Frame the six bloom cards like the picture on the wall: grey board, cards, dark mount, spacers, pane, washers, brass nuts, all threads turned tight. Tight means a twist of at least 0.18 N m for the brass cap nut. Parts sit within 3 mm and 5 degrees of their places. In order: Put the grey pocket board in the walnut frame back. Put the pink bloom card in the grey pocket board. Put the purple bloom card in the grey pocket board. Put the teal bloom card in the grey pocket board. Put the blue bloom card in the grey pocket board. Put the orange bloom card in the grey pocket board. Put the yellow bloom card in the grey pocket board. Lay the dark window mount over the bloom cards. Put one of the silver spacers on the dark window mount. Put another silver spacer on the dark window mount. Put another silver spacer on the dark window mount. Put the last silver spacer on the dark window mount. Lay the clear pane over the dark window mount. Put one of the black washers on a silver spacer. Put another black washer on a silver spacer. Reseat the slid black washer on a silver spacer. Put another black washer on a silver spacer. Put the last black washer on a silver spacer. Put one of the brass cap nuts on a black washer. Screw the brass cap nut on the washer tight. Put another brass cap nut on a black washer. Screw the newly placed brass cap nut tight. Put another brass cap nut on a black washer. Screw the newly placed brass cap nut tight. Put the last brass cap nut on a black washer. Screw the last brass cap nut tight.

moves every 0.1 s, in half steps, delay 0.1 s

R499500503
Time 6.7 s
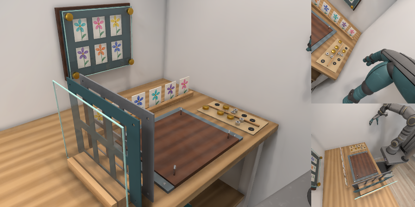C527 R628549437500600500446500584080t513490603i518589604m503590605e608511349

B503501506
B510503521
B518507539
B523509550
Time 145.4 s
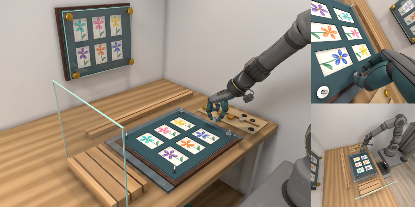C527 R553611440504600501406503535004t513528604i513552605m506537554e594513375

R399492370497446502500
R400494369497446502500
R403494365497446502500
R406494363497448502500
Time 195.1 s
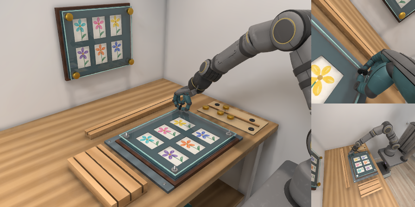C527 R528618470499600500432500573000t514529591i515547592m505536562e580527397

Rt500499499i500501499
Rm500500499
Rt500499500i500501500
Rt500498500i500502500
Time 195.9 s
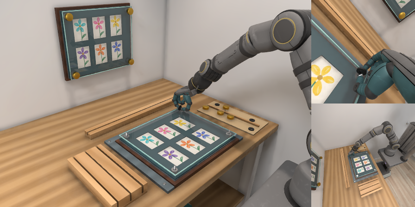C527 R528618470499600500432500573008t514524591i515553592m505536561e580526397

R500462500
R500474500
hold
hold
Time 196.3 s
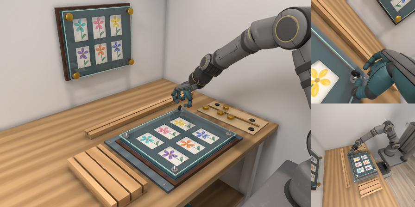C527 R528613470499600500432500573016t514519590i514560592m505536562e580525395

hold
hold
R530496526500518500500
R560492552498538501500
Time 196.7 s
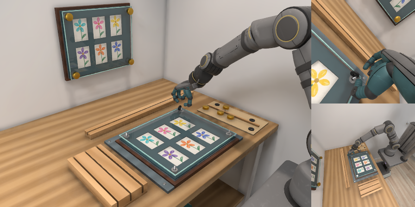C527 R528613470500600500433500574016t514519590i514560592m505536562e580525394

R589492572498554501500
R601496576498558501500
R612504574500560500500
R617510571500560500500
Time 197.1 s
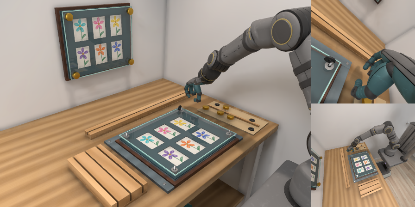C527 R541612481499600499455501589016t514519590i514560592m505536562e579526395

R620516565501560497500
R618520561501560497500
R605528553502554496500
R590536543502548496500
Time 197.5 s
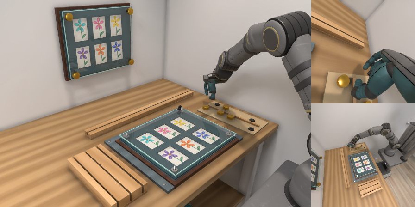C527 R562615493499600499491501600016t514519590i514560592m505536562e575531399

R560540529
R533536515502518499500
R513524506
hold
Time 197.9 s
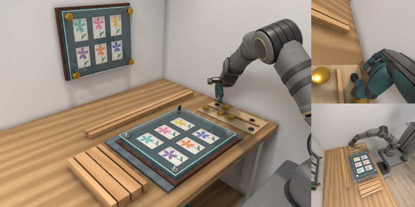C527 R570621496500600500505500600016t514519590i514560592m505536562e573534402

hold
hold
hold
R498510501
R498518501
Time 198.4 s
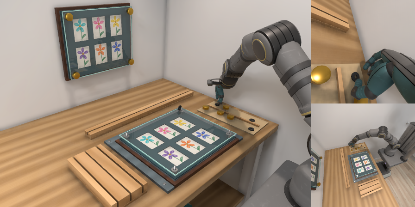C527 R570622496500600500505500600016t514519590i514560592m505536562e572535402

R498526501
R500528500
hold
hold
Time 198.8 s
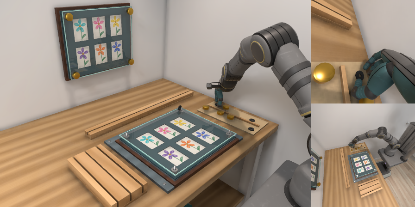C527 R570626496500600500505500600016t514519590i514560592m505536562e572537404

R500504500
hold
hold
Rt500505500i500495501
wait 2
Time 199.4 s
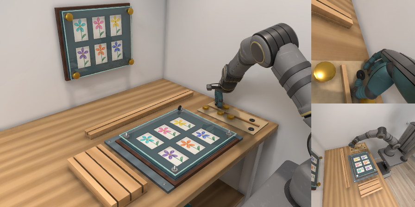C527 R570626496500600500505500600013t514521591i514558591m505536562e572537404

R500502500500498500500i500495500
Rt500501500i500495500
Rt500502500
Rt500499500i500499500
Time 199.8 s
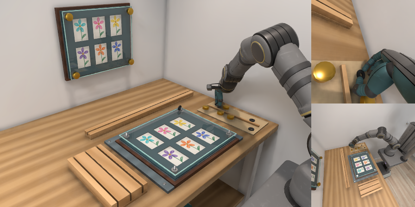C527 R570626497500600501505499600008t514524591i515553591m505536562e573537404

Rt500501499i500498499m500500498
Rt501502498m500500497
Rt501504499i501496499
Rm500500497
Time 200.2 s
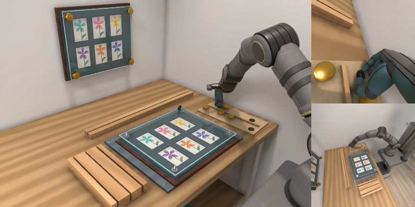C527 R570626496500600501504499600007t515524590i515552591m505536560e573537404

R500502500t500503499
Rm500500497
R500502500
R500494500
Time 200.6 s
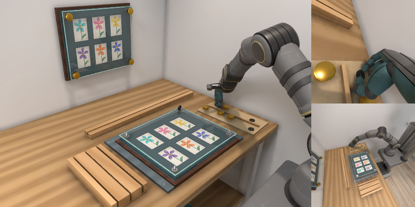C527 R570626496500600501504499600007t515524590i515552592m505536557e573537404

R497484499m500500498
R484462493498498501500
R464444484498492501500
R427440465497484502500
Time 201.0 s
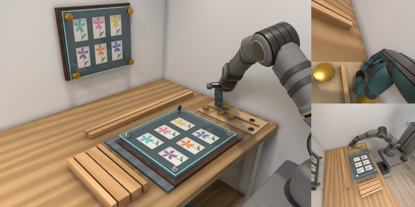C527 R568623496499600500504500600007t515524590i515552592m505536555e572535402

R396442449495478503500
R372454433492472502500
R361462423494470501500
R361472416494470499500
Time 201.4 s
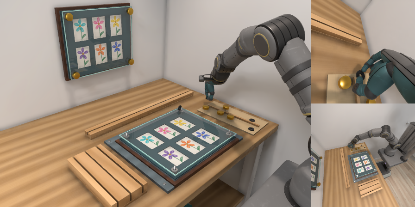C527 R552614487498600497491503600007t515524590i515552592m505536555e569529393

R363480411496470498500
R366488404496470498500
R366494401496470498500
R368498396498470497500
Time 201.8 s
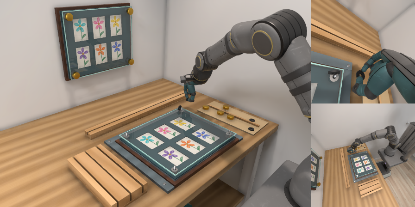C527 R533611475500600495477505597007t515524590i515552592m505536555e565527386

R371502394500470496500e463500443
R375506389501468497500e464504442
R377506388501468497500
R380506386502466499500
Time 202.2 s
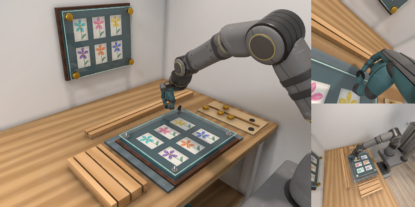C527 R509611455503600495459506591007t515524590i515552592m505536555e558527375

R382504385503466501500
R384500381505464504500
R391498384504464507500
R411504402504470507500
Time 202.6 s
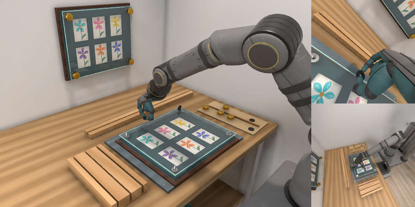C527 R490612436504600498442504581007t515524590i515552592m505536555e555528367

R436514427502478508500
R462514458501486506500
hold
hold
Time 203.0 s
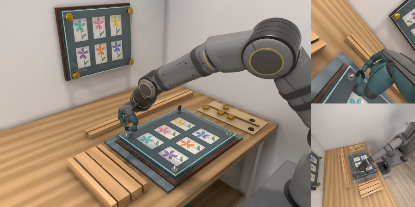C527 R480613425501600500433500574007t515524590i515552592m505536555e553529364

hold
R501500502500500500500
hold
R502502503
R502508503
R503512505
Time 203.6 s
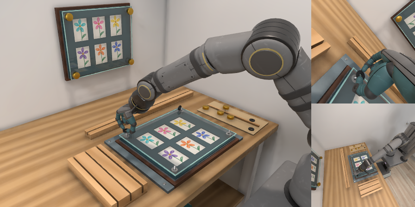C527 R479614424500600500432500573007t515524590i515552592m505536555e553529364

R502516503
R504518502
R503520501
R501518502
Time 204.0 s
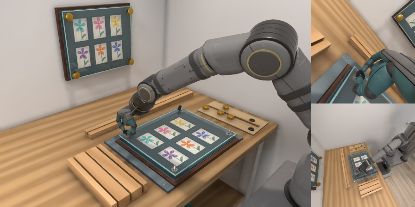C527 R479617424500600500432500573007t515524590i515552592m505536555e552530365

hold
hold
hold
hold
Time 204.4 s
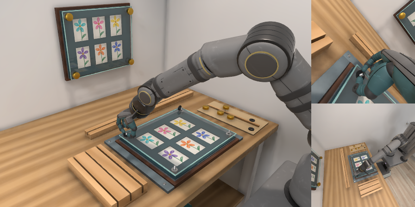C527 R479618424500600500432500573007t515524590i515552592m505536555e552531365

hold
hold
R503502501
hold
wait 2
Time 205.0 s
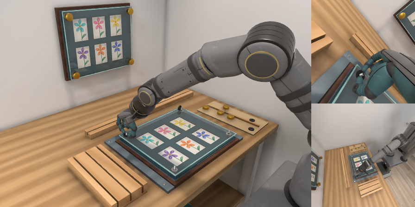C527 R479618424500600500432500573007t515524590i515552592m505536555e552531365

Rt500501500i500498499
Rt500499500i500499500
Ri500501500
Rt500498500i500502500
Rt500497500i500503500
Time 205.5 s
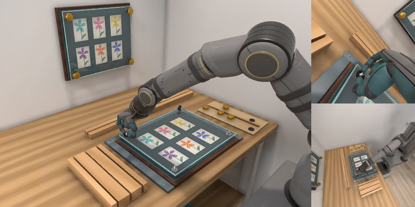C527 R479619424500600500432500573008t515523590i515553591m505536555e552531365

R502496503t500497500i500504500
R506474510499504498500t499496500i499508500m500500503
R515454524496512498500t499498500m500500505
R532448548490528495500i499503500m500500505
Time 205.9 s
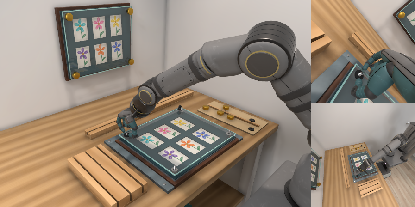C527 R480616425501600500433501574016t514519590i515560591m505536557e553530365

R551458572486542492500m500500504
R564470585486554492500m500500503
R571478588489558493500
R574484586493562493500
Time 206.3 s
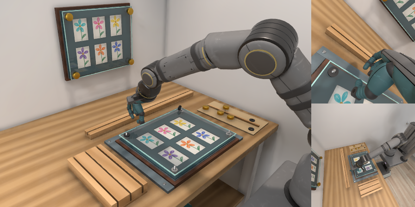C527 R489610437503600491455509589016t514519590i514560591m505536562e552531367

R575488583497562495500
R575492576501562494500
R577494572504562495500
R577496568505562497500
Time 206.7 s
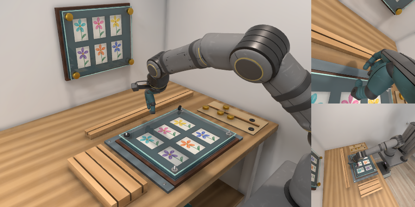C527 R501608450503599489488511599016t514519590i514560591m505536562e549534369

R578498565508562498500
R580500561509562499500
R581500558511562498500
R581500556512562497500
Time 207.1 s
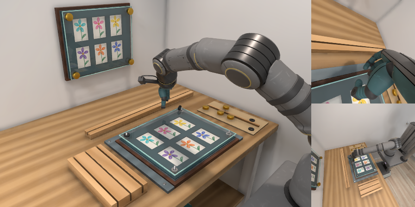C527 R514608460500600493523507597016t514519590i514560591m505536562e547538371

R579502552512560497500
R566514542511550498500e481538514
R551524530509536499500e481536514
R529524517504522500500
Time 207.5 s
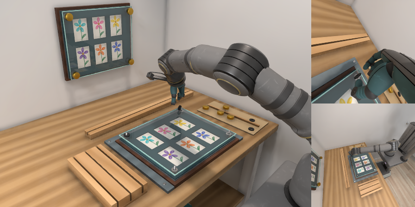C527 R524609467500600498549501587016t514519590i514560591m505536562e544543374

R515514509
hold
hold
hold
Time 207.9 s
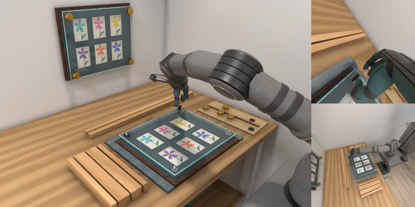C527 R527612469500600500555500584016t514519590i514560591m505536562e543546375

R502508499500512500500
R502516499500522500500
R502522499500522500500
R501524502
R501524502
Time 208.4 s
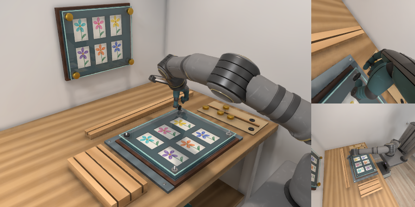C527 R527614469500600500563500578016t514519590i514560591m505536562e541549376

R501524502500502500500
R500516500
hold
hold
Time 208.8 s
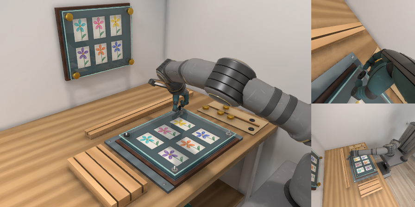C527 R527618469500600500564500577016t514519590i514560591m505536562e541551377

hold
hold
Rt501505500i501495500
hold
Ri500495500
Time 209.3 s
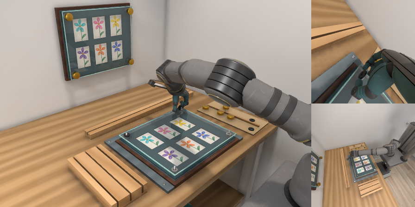C527 R527618469500600500564500577011t514522591i515556591m505536562e541551377

Ri500495500
Rt500501500i500495500
Rt500498500i500499500
Rt500500499i501499499m500500499
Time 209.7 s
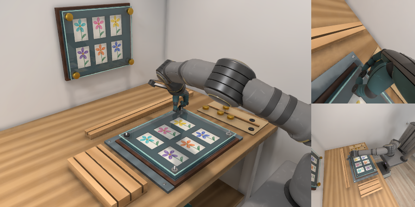C527 R527618469500600500564500577008t514523591i515553592m505536562e541551377

Rt500501499m500500498
Rt500504499i500497499m500500497
hold
Rm500500497
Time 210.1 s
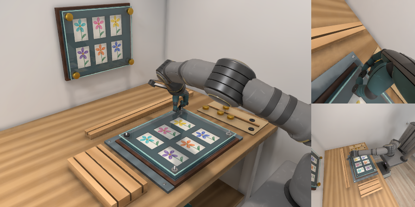C527 R527618469500600500564500577008t514524590i515552591m505536559e541551377

Ri501497499
Rm500500498
Rm500501498
R501496502i500496499
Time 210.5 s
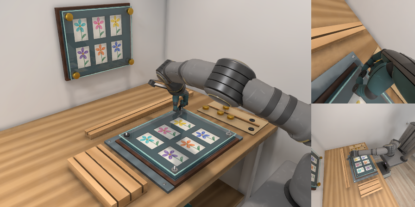C527 R527618469500600500564500577008t514524590i515552592m505537556e541551377

R498490501
R492484495
R488480488501500502500
R490480480507500507500
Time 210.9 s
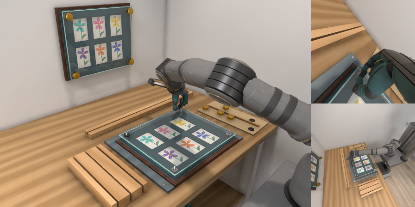C527 R525616468500600500564500577008t514524591i515552592m505537556e541550376

R493484474512500516500
R497492469519500523500
R502498466525500529500
R505502462527500533500
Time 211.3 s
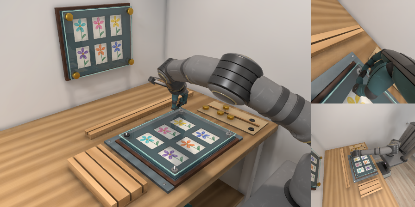C527 R524614464489599509564500577008t514524591i515552592m505537556e541545367

R506502461528500534500
R506504464527500533500
R506506468525500529500
R505514478517500520500
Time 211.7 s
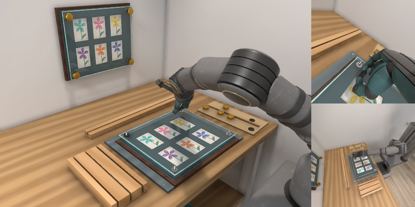C527 R524615459473594522564500577008t514524591i515552592m505537556e543541359

R503520489510500513500
R502518496
hold
hold
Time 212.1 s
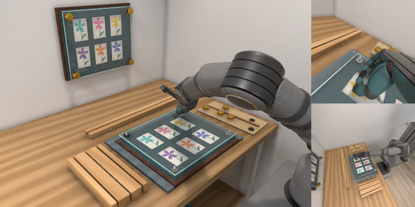C527 R525617457466590528563500577008t514524591i515552592m505537556e543541354

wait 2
R500502500
R502504499
R503506498
R505506497
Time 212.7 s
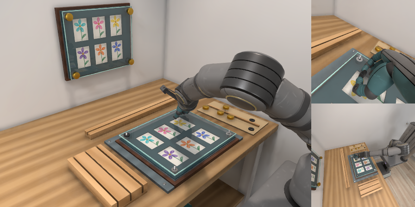C527 R525618456466590528564500577008t514524591i515552592m505537556e543541354

hold
hold
hold
hold
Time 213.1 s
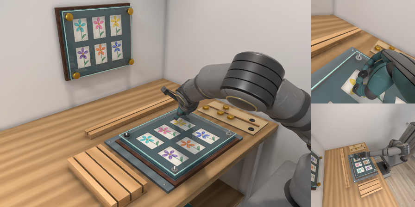C527 R525618456466590528564500577008t514524591i515552592m505537556e543541354

Rt500501499i500498499
Rt499500500i500499500
Rt500499500i500501500
Rt500498500i500502500
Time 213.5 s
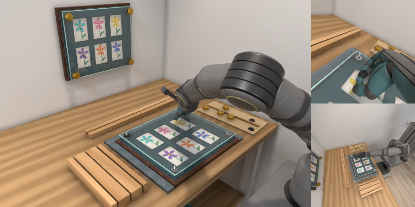C527 R525618456466590528563500577009t514524591i515553592m505537556e543541354

Rt500497500i500503500
R499500503499502498500t500497500i500503500
R499490503491502489500t499494502i499507500m500500503
R498482504482500478500t499495500i499507499m500499504
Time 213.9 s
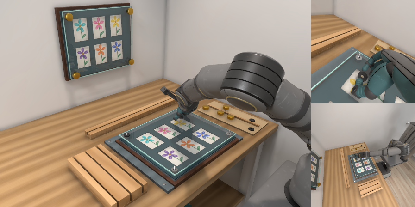C527 R525618456467590528564500577013t514521590i515555592m505537556e543541354

R499472506475496471500t500498500i499504500m500500505
R499468506475490466500t501501499m500500504
R499468503478476469500i500499500
R502470499482462471500t500502500
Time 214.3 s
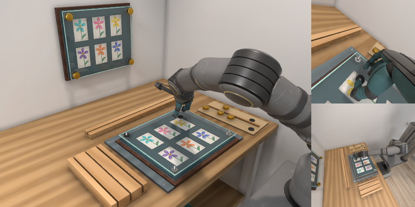C527 R525614456483598513560499580018t514518591i514561592m505537562e544540358

R504476500486452473500
R506480499488450477500
R506492499489452479500
R504504500489458483500
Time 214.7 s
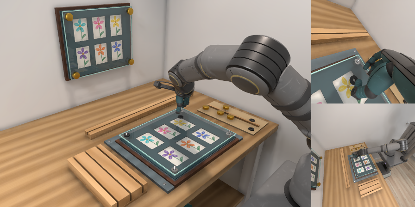C527 R526611455494600504539499592016t514519591i514560591m505537562e547536360

R502516499493472488500
R503524501
R500520500
R501512502
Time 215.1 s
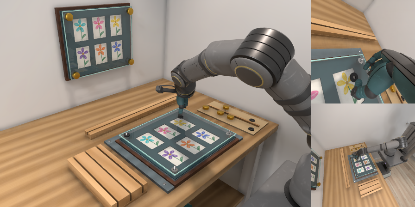C527 R526614455500600500525500597016t514519591i514560591m505537562e549533363

hold
hold
hold
R500508500
R498516501
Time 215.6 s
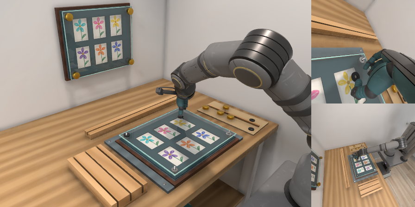C527 R526614455500600500525500597016t514519591i514560591m505537562e549534363

R498524501
R498526501
hold
R501510502
